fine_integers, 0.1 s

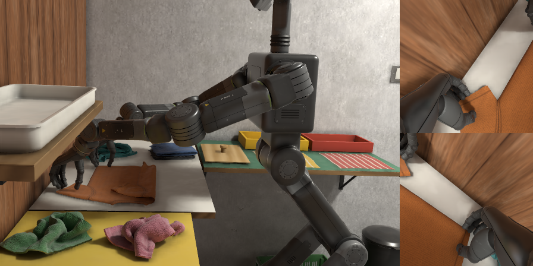R 606 -189 822, 0 0 -100, 100 1 0, 33, tips 15 23 124, 21 71 125, 4 70 125, -13 70 122, -28 73 109. L 675 65 822, 0 0 -100, -91 42 0, 32, tips 15 -23 124, 21 -70 125, 4 -70 125, -12 -71 122, -28 -73 109. Base. Camera 395 1388 1283, -10 -97 -20, -99 9 5
60576,-18887,82181,22112,22292,-11,3274,1539,2275,12432,2094,7057,12532,400,7041,12499,-1294,7044,12207,-2792,7263,10885,67536,6520,82243,16887,-26489,-86,3220,1547,-2317,12410,2076,-7049,12525,381,-7025,12527,-1237,-7059,12160,-2781,-7325,10896,0,0,0

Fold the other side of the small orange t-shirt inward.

60568,-18848,81543,22111,22285,0,3309,1550,2221,12434,2090,7052,12534,397,7035,12503,-1298,7051,12205,-2784,7269,10882,67467,6451,81605,16893,-26498,-90,3248,1541,-2327,12410,2070,-7097,12518,388,-7048,12477,-1268,-6993,12213,-2773,-7331,10893,-1,2,0
